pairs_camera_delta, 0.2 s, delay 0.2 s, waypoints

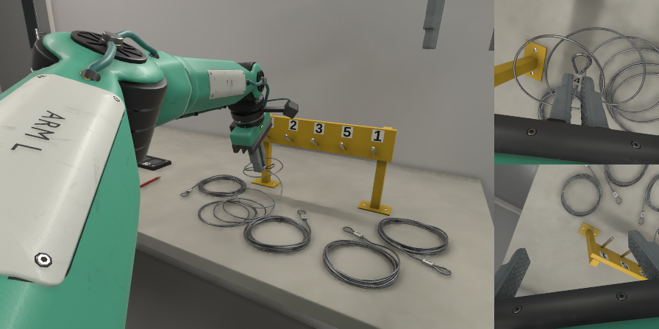R 347 -196 504, -2 95 32, -99 3 -14, 110. L 29 0 738, 19 77 61, -41 63 -66, 10. Camera 333, 2 -95 -32

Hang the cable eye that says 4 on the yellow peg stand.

R: position x=+0 y=+0 z=+0 rotation rx=+0.1 ry=+0.0 rz=+0.0 | L: position x=+8 y=-13 z=-11 rotation rx=-4.4 ry=-19.6 rz=-21.0 grip=-10
